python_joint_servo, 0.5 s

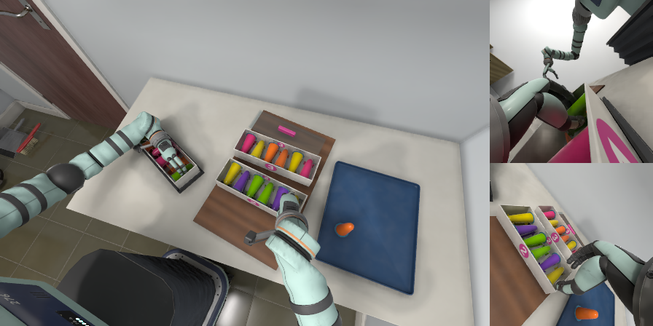R joints 26 66 -10 124 84 -93 60, 466 -301 172, 0 0 -100, 98 20 0, 38, tips 13 14 105, 18 65 106, 3 65 105. L joints 50 22 -23 49 150 -116 -54, 481 76 47, -29 -57 -77, 21 75 -63, 25, tips 12 -20 104, 17 -58 106, 3 -57 105. Torso joints 237. Base. Camera 317 -292 760, 36 22 -91, 43 -90 -5
right.servo_j([0.448, 1.157, -0.168, 2.165, 1.458, -1.616, 1.039])
right.gripper.move(0.038)
right.move_thumb(0.013, 0.014, 0.105)
right.move_index(0.018, 0.065, 0.106)
right.move_middle(0.003, 0.065, 0.105)
left.servo_j([0.865, 0.377, -0.410, 0.848, 2.612, -2.033, -0.941])
left.gripper.move(0.025)
left.move_thumb(0.012, -0.020, 0.104)
left.move_index(0.017, -0.058, 0.106)
left.move_middle(0.003, -0.057, 0.105)
torso.move(0.237)
base.move(0.000, 0.000, 0.000)

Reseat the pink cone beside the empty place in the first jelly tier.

right.servo_j([0.447, 1.158, -0.167, 2.167, 1.458, -1.616, 1.040])
right.move_thumb(0.013, 0.015, 0.105)
right.move_middle(0.003, 0.064, 0.105)
left.servo_j([0.864, 0.377, -0.412, 0.850, 2.610, -2.029, -0.942])
left.gripper.move(0.033)
left.move_thumb(0.010, -0.014, 0.104)
left.move_index(0.017, -0.061, 0.105)
left.move_middle(0.003, -0.060, 0.105)
